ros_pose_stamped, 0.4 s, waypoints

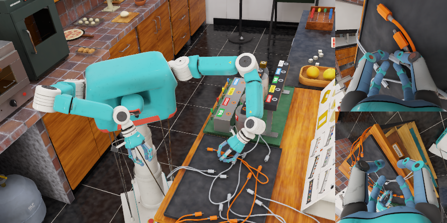R 464 -24 161, 39 23 -89, -84 48 -25, 36, tips 0 -25 123, 24 0 123, 0 24 123, -24 0 123. L 434 329 33, -9 -66 -74, -73 55 -40, 18, tips 0 18 125, 15 0 123, 0 -14 124, -15 0 124. Base. Camera 1486 -56 1138, -80 12 -59, 23 97 -11
right_pose: {position: {x: 0.4642, y: -0.0237, z: 0.1611}, orientation: {x: -0.510, y: 0.827, z: -0.005, w: 0.234}}
right_gripper: {position: 0.0361}
right_thumb: {thumb_x: 0.0000, thumb_y: -0.0251, thumb_z: 0.1234}
right_index: {index_x: 0.0244, index_y: 0.0000, index_z: 0.1229}
right_middle: {middle_x: 0.0000, middle_y: 0.0244, middle_z: 0.1229}
right_ring: {ring_x: -0.0244, ring_y: 0.0000, ring_z: 0.1229}
left_pose: {position: {x: 0.4345, y: 0.3292, z: 0.0326}, orientation: {x: 0.361, y: -0.861, z: 0.310, w: 0.180}}
left_gripper: {position: 0.0179}
left_thumb: {thumb_x: 0.0000, thumb_y: 0.0176, thumb_z: 0.1245}
left_index: {index_x: 0.0147, index_y: 0.0000, index_z: 0.1235}
left_middle: {middle_x: 0.0000, middle_y: -0.0136, middle_z: 0.1236}
left_ring: {ring_x: -0.0153, ring_y: 0.0000, ring_z: 0.1237}
base: {forward: 0.0000, left: 0.0000, turn_left: 0.000}

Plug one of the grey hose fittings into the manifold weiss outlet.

right_pose: {position: {x: 0.4649, y: -0.0234, z: 0.1609}, orientation: {x: -0.510, y: 0.827, z: -0.005, w: 0.234}}
right_gripper: {position: 0.0365}
right_thumb: {thumb_x: 0.0000, thumb_y: -0.0248, thumb_z: 0.1226}
right_index: {index_x: 0.0249, index_y: 0.0000, index_z: 0.1228}
right_middle: {middle_x: 0.0000, middle_y: 0.0249, middle_z: 0.1228}
right_ring: {ring_x: -0.0249, ring_y: 0.0000, ring_z: 0.1228}
left_pose: {position: {x: 0.4342, y: 0.3294, z: 0.0284}, orientation: {x: 0.362, y: -0.859, z: 0.311, w: 0.185}}
left_gripper: {position: 0.0000}
left_thumb: {thumb_x: 0.0000, thumb_y: -0.0150, thumb_z: 0.0999}
left_index: {index_x: -0.0231, index_y: 0.0000, index_z: 0.0896}
left_middle: {middle_x: 0.0000, middle_y: 0.0248, middle_z: 0.0884}
left_ring: {ring_x: 0.0239, ring_y: 0.0000, ring_z: 0.0887}
base: {forward: 0.0001, left: 0.0000, turn_left: 0.000}
